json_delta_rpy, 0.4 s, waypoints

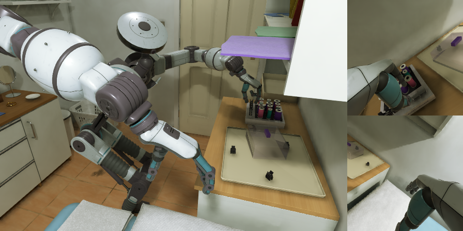R 471 -684 290, 0 0 -100, 100 0 0, 119, tips 21 -14 152, 30 130 154, 6 130 155. L 751 260 127, 7 -2 -100, -99 15 -7, 17, tips 21 -32 153, 23 -84 155, 8 -55 93. Base. Camera 551 -1133 701, -18 87 -45, 98 20 0

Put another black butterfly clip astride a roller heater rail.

{"right": {"position": {"x": 0.6, "y": -0.1, "z": -0.2}}, "left": {"position": {"x": -36.3, "y": -143.1, "z": 11.3}, "rotation": {"roll": 0.5, "pitch": 1.6, "yaw": -22.0}, "thumb": {"thumb_x": 0.6, "thumb_y": -0.3, "thumb_z": 0.0}, "index": {"index_x": -0.1, "index_y": 0.0, "index_z": 0.0}, "middle": {"middle_x": -0.1, "middle_y": 0.7, "middle_z": 0.6}}, "base": {"forward": 0.0, "left": 0.2, "turn_left": 0.0}}
